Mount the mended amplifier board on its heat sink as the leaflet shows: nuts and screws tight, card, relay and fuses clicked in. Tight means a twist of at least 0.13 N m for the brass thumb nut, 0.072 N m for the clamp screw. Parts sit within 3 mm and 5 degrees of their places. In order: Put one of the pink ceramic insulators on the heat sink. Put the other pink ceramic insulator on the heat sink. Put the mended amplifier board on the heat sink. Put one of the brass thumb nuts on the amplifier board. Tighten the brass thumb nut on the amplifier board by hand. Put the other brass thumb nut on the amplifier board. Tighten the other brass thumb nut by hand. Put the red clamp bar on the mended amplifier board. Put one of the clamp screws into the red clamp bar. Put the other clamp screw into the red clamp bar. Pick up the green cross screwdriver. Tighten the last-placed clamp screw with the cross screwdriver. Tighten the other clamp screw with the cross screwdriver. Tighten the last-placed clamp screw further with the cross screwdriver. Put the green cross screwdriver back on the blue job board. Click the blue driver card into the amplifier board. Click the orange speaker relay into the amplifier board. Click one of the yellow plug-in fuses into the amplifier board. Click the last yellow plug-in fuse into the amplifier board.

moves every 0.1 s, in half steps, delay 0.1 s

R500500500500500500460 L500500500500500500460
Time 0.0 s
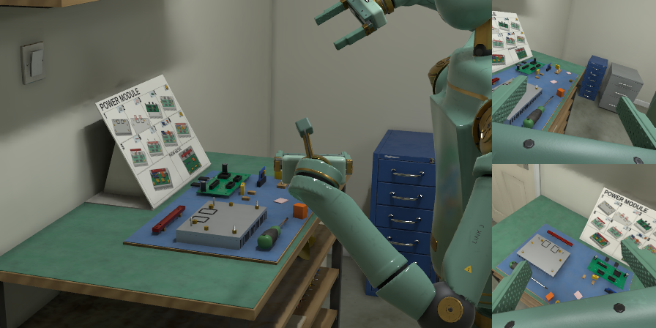C517 R546566728414550489468465588105e654564764 L533611627505507600600499495109e581649544

R492504506498502499460 L495498490497494497460
R480510514497506497460 L487496475492486493464
R464522526494516494478 L478496453483474488500
R447538537491526490500 L467494430476462483500
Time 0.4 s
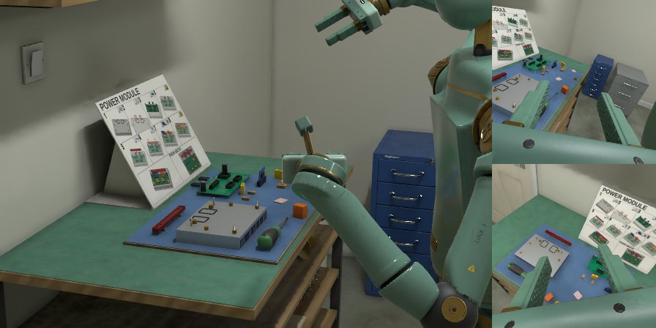C517 R542568731415552492472468590048e651562765 L530610622495514599600494505060e582647540

R437556542487536487500 L460492413471454480500
R439572543482544485500 L456492405470450477500e508448433
R447582539479552482500 L455492402468448475500e503440435
R456588536477556480500e410470510 L456490399468448475500e499428434
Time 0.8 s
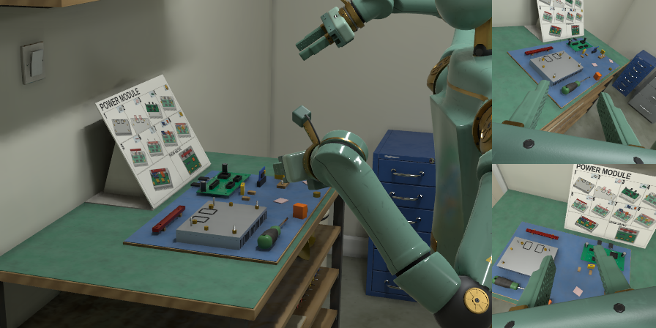C517 R529583740422562510498481598048e637552766 L521609602466538586589484542060e584636525

R466592531477558480500 L459490397468448477500e498418438
R473592529477558482500 L459492397468448477500e496412444
R478590527477558482500 L461490396466448476500e493410451
R479588525477556480500 L462490394466448476500e487408462
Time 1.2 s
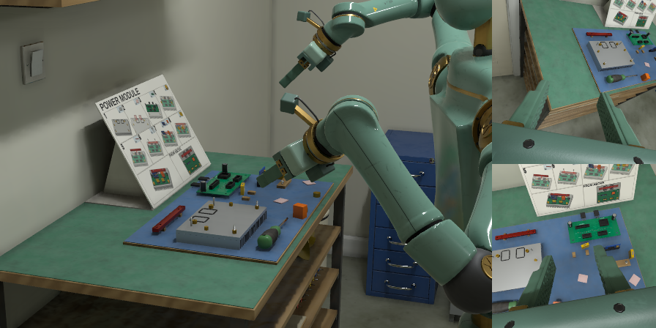C517 R523602746441576528538495592048e617548767 L512607580448564556563485576060e583618513

R483574520480546483500 L465488396468450477500e486414474
R487554513485534489500 L469488399470450477500
R496530507492520493500 L476490416475458481500
L484492440481470487500
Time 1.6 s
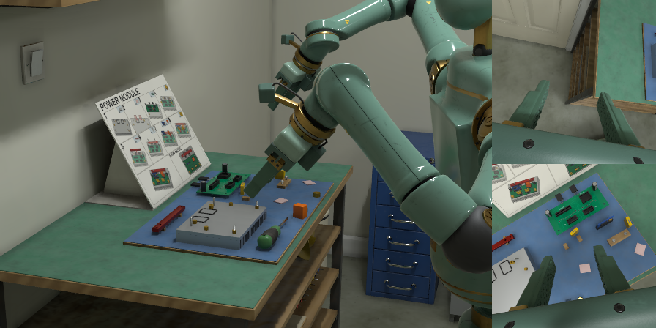C517 R520615750457584533561500579048e604547765 L505605559446581521531496595060e580602509

L491496465488484492500
R500498500 L498498487
hold
hold
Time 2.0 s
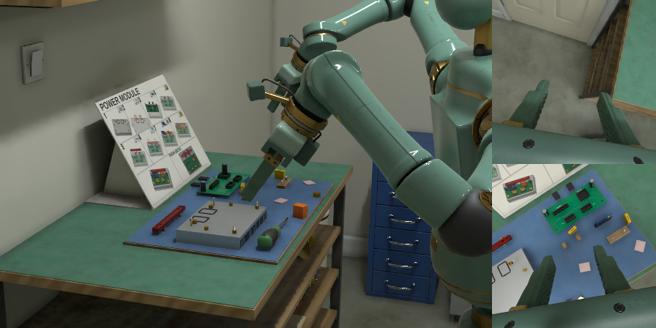C517 R520615750458584533561500579048e604547765 L504605554448584513524500597060e579599509

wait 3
R502498501 L499500502
hold
hold
L502498501
R500504500 L502504501
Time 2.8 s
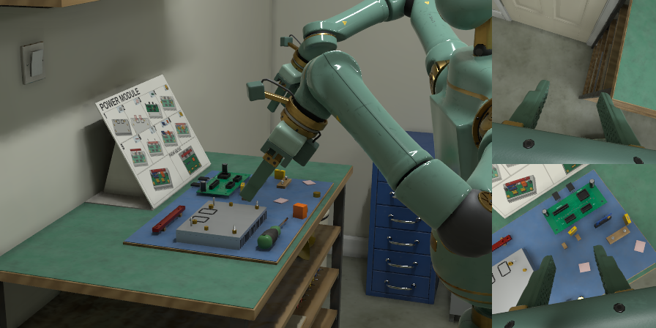C517 R520615750458584533561500579048e604547765 L504605555448584513524500597060e579599509

R500516500e497516501 L500516500e502504494
R500532500e497534503 L497532501e501514490
R498546499e496546505 L497546501499500497500e501526490
R498550499e494548506 L498552499e503530491
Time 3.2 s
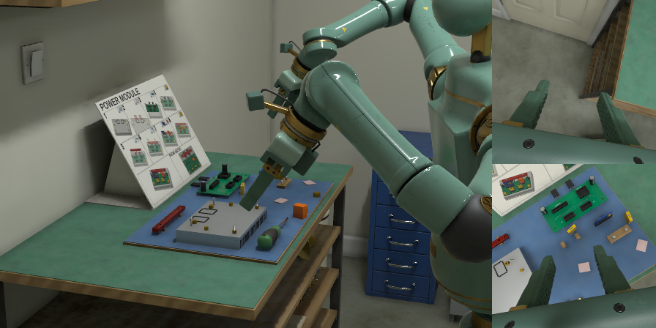C517 R520621750458584533561500579048e603553766 L503611555448585513524500597060e579602508

R500546500e494546504 L500548500e505532491
R502540501501500498500e497544503 L502540501e501532492
R502542501e497548503 L502540501e501536492
R500546500e498552506 L500544500e500538494
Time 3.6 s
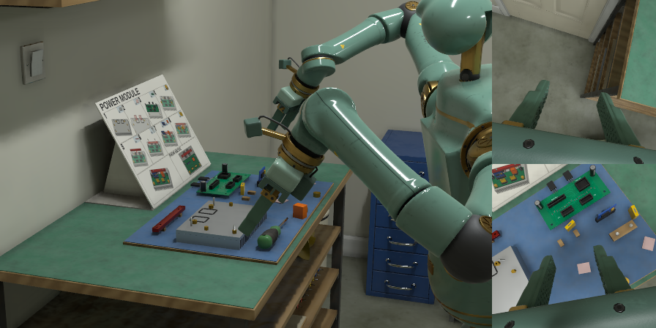C517 R520633750458585533561499579048e602564767 L503623555449585513524500597060e579609506

R500542500e500550506 L501540498e498538493
R502540501e501550504 L502540501e498538493
R502542501e501552504 L502544501e500538494
R502540501e503552505 L502540501e500538494
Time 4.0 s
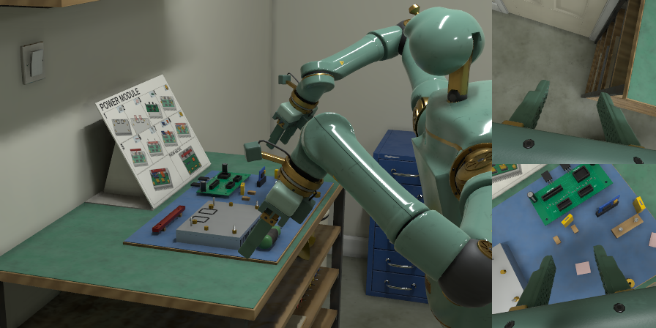C517 R520641750458585533561499579048e602575768 L503631555449585513524500597060e579617505

R502530501499500502500e507548504 L503528499e496536494
R504514499e508534503 L504514499499500502500e497526497
R504502499e506516502 L504502499
hold
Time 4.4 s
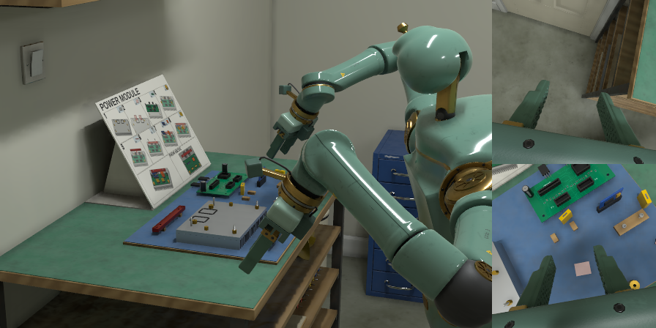C517 R520644750457584532561500580048e604582769 L504635555448584513524500597060e578623504

hold
hold
hold
R500514500
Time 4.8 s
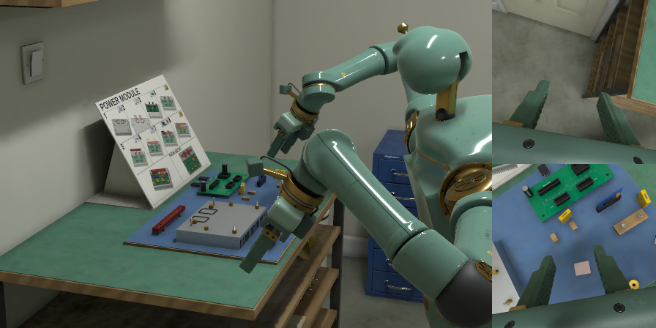C517 R520645750458585533561500579048e604582769 L504634555448584513524500597060e578623504

R500532500
R500554500
R499570502
R501580503
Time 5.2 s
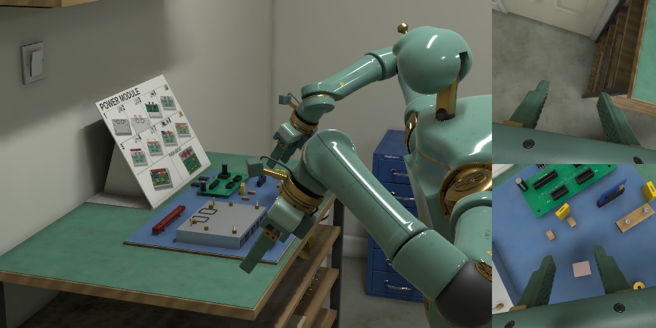C517 R520655750458585532561500579048e600587771 L504635555448584513524500597060e578623504

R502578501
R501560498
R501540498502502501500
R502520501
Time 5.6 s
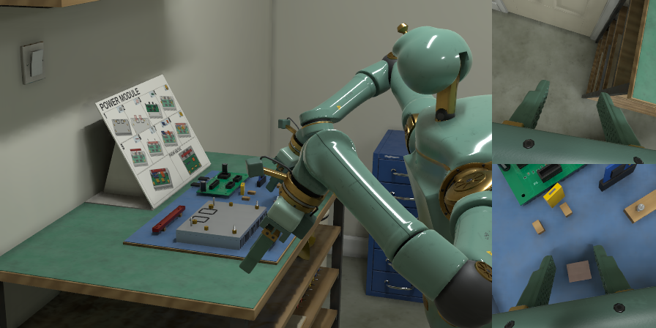C517 R520668750458584533561500579048e596594773 L504635555448584513524500597060e578623504

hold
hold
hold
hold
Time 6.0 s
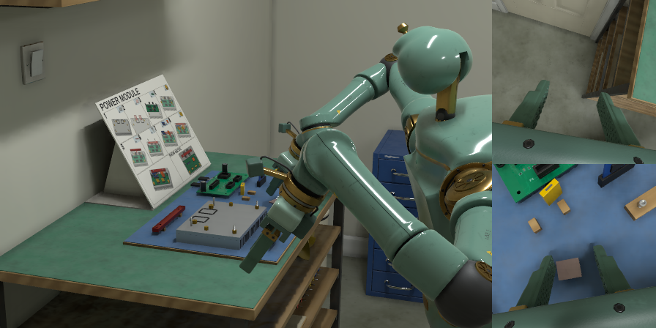C517 R520669750458584533561499579048e595595773 L504635555448584513524500597060e578623504

hold
hold
R488496492
R472492482
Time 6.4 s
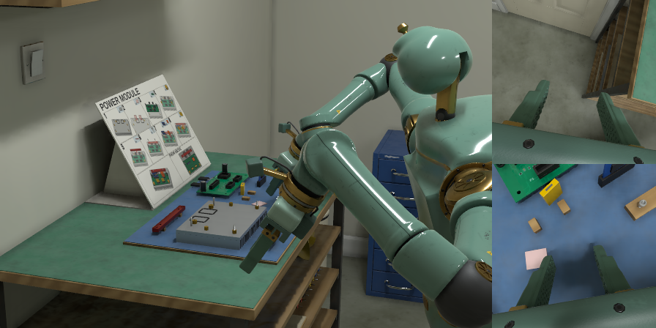C517 R519669749458584533561500579048e594594773 L504634555448584512524500597060e578623504

R456488473499502502500
R448488466
R458500469
R475512479
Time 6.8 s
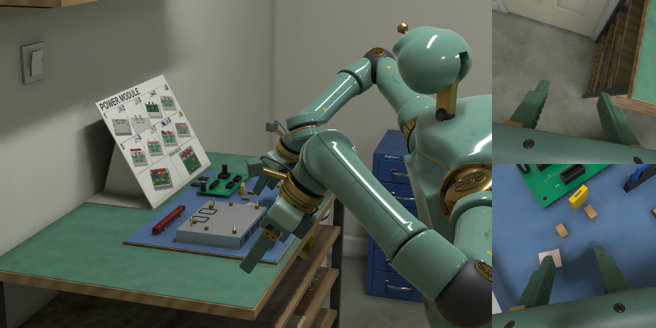C517 R509668743458584534563499578048e581589768 L503635555448584512524500597060e578623504

R490510492
hold
hold
R502500501
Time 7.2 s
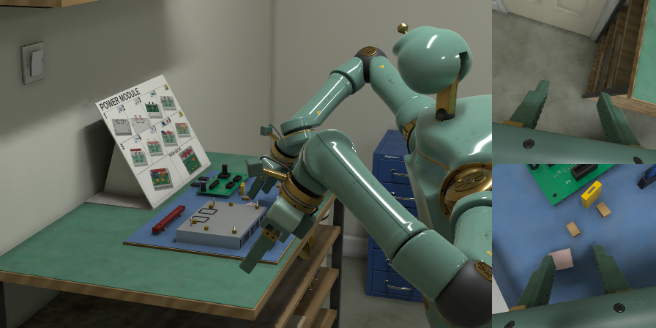C517 R509669742458584534562500578048e579589767 L504635555448584513524500597060e578623504

R500500500
R491498495
R480496491499498502500
R477496488
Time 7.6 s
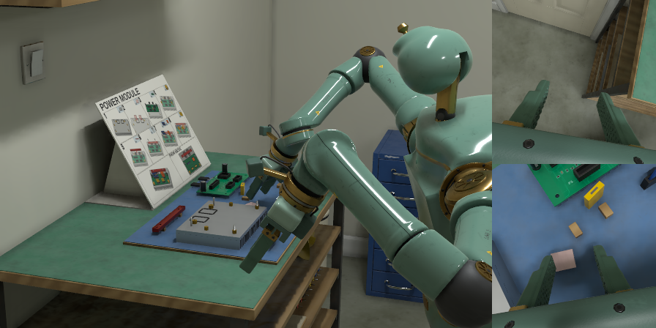C517 R506669742457584534562500578048e577589766 L504635555448584513524500597060e578623504

R479498489499498502500
R485498493501498503500
hold
hold
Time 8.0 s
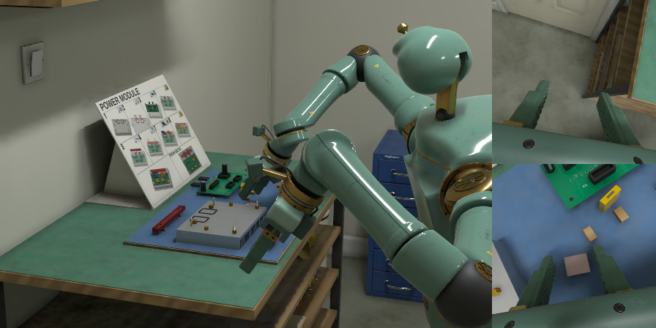C517 R503668740456583534561501579048e574588765 L503635555448584513524500597060e578623504

hold
R503510499498500499500
R503520499
R500524500
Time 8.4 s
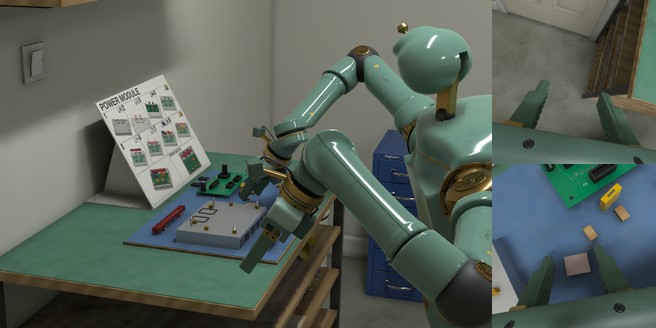C517 R503671740456584533561501579048e573589765 L504635555448584513524500597060e578623504

R500522500
hold
R502504501
hold
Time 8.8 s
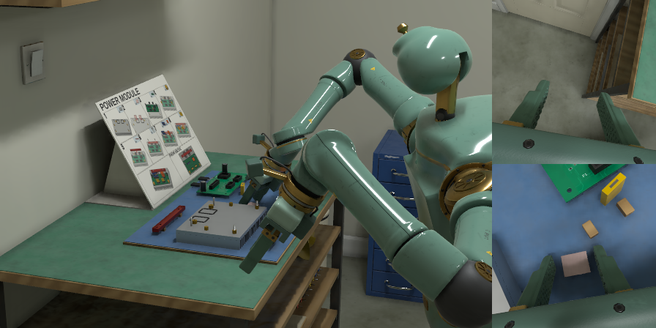C517 R503674740456584533561501579048e572590765 L504635555448584513524500597060e578623504

R500500500501500498475
R500498500
hold
hold
hold
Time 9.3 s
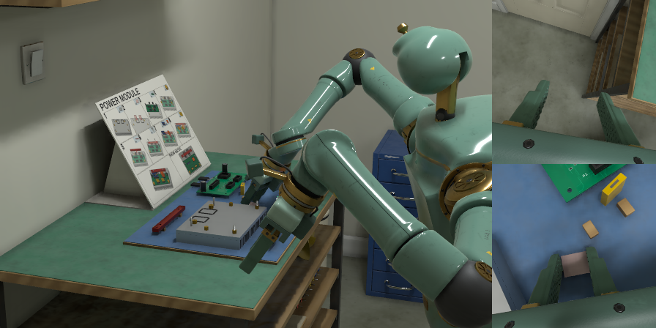C517 R503674740457584533561500579031e572590764 L504635555448584513524500597060e578623504

hold
R500482500500498500490
R501462498
R498442493499494502500
